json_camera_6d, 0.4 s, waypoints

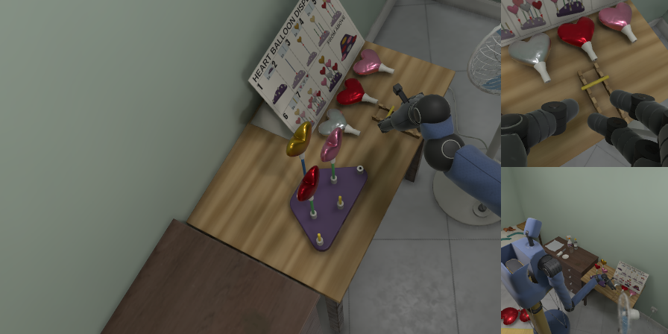R 396 -137 1539, -5 -4 100, 86 -52 2, 22, tips 0 -18 177, 15 38 178, -15 15 178. Base. Camera 1526, -16 -43 -89
{"arm": {"position": [0.396, -0.137, 1.539], "rotation": [-0.514, -0.856, -0.062, 0.857, -0.516, 0.017], "gripper": 0.022, "thumb": [0.000, -0.018, 0.177], "index": [0.015, 0.038, 0.178], "middle": [-0.015, 0.015, 0.178]}, "base": [0.000, 0.000, 0.000]}

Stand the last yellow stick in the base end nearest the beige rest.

{"arm": {"position": [0.391, -0.209, 1.639], "rotation": [-0.250, -0.923, 0.294, 0.965, -0.264, -0.009], "gripper": 0.022, "thumb": [0.000, -0.018, 0.177], "index": [0.015, 0.038, 0.178], "middle": [-0.015, 0.015, 0.178]}, "base": [0.000, 0.000, 0.000]}
